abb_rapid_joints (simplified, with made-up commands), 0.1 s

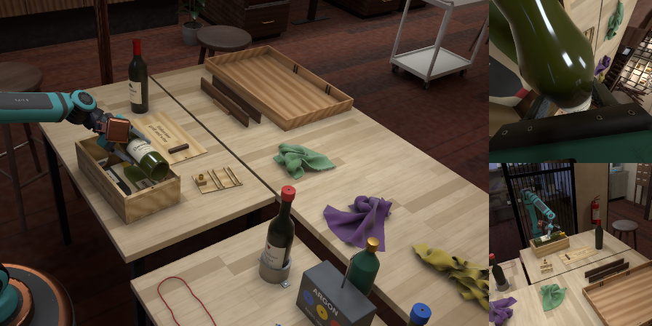R joints 1 -16 127 -60 51 147, 566 -158 140, 44 -67 -59, 71 -13 69, 72. Base. Camera -231 -1166 1063, 64 48 -60, 64 -76 9
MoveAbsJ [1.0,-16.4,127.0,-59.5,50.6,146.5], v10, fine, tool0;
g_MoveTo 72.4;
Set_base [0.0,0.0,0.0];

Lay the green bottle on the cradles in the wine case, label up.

MoveAbsJ [0.9,-15.1,129.9,-63.2,48.9,151.8], v200, fine, tool0;
g_MoveTo 62.6;
